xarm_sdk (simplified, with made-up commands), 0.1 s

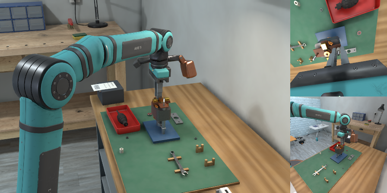R 555 473 166, 0 0 -100, -3 100 0, 13. Camera 218 -686 728, 21 88 -43, 97 -24 -1
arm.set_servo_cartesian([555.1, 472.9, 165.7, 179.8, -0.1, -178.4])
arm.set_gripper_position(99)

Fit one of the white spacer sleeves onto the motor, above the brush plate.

arm.set_servo_cartesian([555.8, 472.4, 165.2, 179.8, -0.1, -178.4])
arm.set_gripper_position(215)
